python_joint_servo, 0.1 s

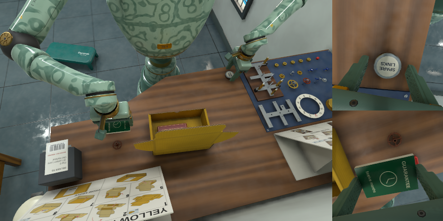R joints 64 42 -73 102 105 -112 93, 444 -203 133, 0 -1 -100, 1 -100 0, 88. L joints -16 78 -33 133 66 -68 -17, 192 320 26, -1 -13 -99, -100 0 1, 62. Torso joints 430. Base. Camera 710 -75 757, -43 7 -90, 12 99 2
right.servo_j([1.116, 0.729, -1.272, 1.784, 1.824, -1.948, 1.616])
right.gripper.move(0.088)
left.servo_j([-0.274, 1.362, -0.573, 2.319, 1.149, -1.195, -0.305])
left.gripper.move(0.062)
torso.move(0.430)
base.move(0.000, 0.000, 0.000)

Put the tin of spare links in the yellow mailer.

right.gripper.move(0.078)
left.servo_j([-0.273, 1.340, -0.580, 2.303, 1.133, -1.198, -0.310])
